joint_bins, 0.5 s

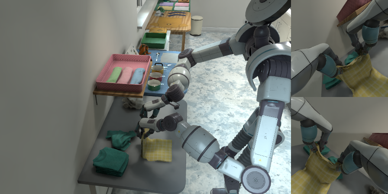R joints 73 27 -88 112 6 -72 82, 641 117 921, 29 13 -95, 92 22 31, 0, tips 21 46 154, 31 61 155, 6 61 154. L joints 20 44 -19 120 25 -53 27, 641 237 918, 29 -12 -95, -93 20 -31, 0, tips 20 -47 154, 31 -64 155, 6 -63 154. Torso joints 537. Base. Camera 456 1285 1892, 13 -82 -56, -99 -15 -1

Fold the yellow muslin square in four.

125 127 127 123 120 130 129 1 128 128 128 128 128 128 128 128 128 127 125 127 123 125 136 126 1 128 128 128 128 128 128 128 128 128 128 128 128 128
